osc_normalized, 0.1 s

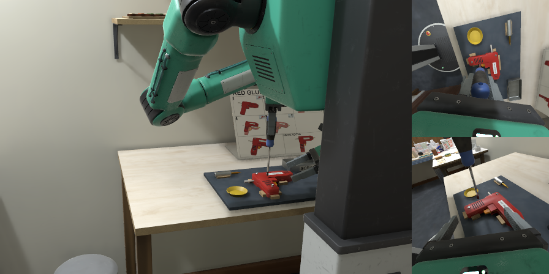R 411 -141 85, 30 83 -47, 94 -34 0, 110. L 434 -65 223, 2 0 -100, 93 -37 2, 33. Base. Camera -686 461 562, 92 -26 -29, -27 -96 1

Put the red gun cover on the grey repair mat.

[0.000, 0.000, 0.000, 0.000, 0.000, 0.000, -1.00, 0.075, 0.004, 0.002, 0.002, 0.003, -0.099, 1.00, 0.000, 0.000, 0.000]
